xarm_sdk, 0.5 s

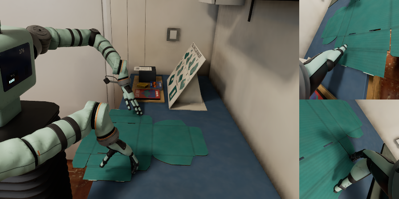R 477 -210 884, -24 -3 -97, 96 11 -24, 81, tips 13 -10 103, 18 89 104, 3 89 105. L 452 226 873, -20 15 -97, -78 57 25, 25, tips 47 -87 63, 22 -120 82, 4 -129 86. Base. Camera 578 -764 1382, -1 91 -42, 100 2 2
right.set_servo_cartesian([476.9, -209.5, 883.6, -166.1, 0.3, 96.5])
right.set_gripper_position(850)
right.move_thumb(12.7, -10.4, 103.3)
right.move_index(17.7, 88.8, 104.1)
right.move_middle(3.3, 88.8, 105.0)
left.set_servo_cartesian([451.9, 225.6, 873.1, 165.6, 0.0, -126.4])
left.set_gripper_position(261)
left.move_thumb(46.9, -86.9, 62.8)
left.move_index(22.2, -120.0, 81.5)
left.move_middle(3.9, -128.6, 86.1)
base.move(0.0, 0.0, 0.0)

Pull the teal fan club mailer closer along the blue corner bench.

right.set_servo_cartesian([473.3, -207.1, 887.4, -165.9, 0.3, 97.6])
right.move_thumb(12.6, -10.3, 103.3)
right.move_index(17.8, 89.0, 104.3)
right.move_middle(3.4, 88.1, 105.9)
left.set_servo_cartesian([449.1, 227.2, 875.5, 164.9, -0.3, -126.5])
left.set_gripper_position(246)
left.move_thumb(46.7, -87.0, 62.8)
left.move_index(22.1, -120.1, 81.5)
left.move_middle(4.9, -125.6, 89.4)
base.move(0.0, -0.2, 0.0)
